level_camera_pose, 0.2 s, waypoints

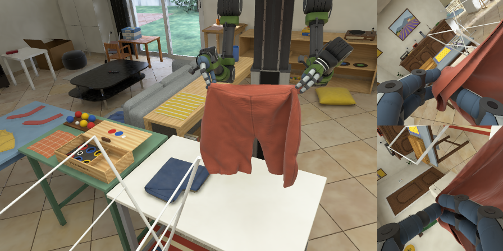R 41 466 1075, 6 46 -89, 42 79 44, 0, tips 0 -6 141, 12 7 144, -12 6 145. L 364 466 960, -68 20 -71, -39 72 57, 0, tips 0 5 142, 12 -7 144, -12 -6 144. Base. Camera 1852, -5 52 85, 100 9 0
R510617519506546411542579544000t500500500i500500500m500500500 L591616490432520429461572557000t500500500i500500500m500500500 B500500500

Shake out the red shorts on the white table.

R511627521506548412543578546000t500520488i500483492m500483491 L592627492433522429461571559000t500481489i500517491m500516492
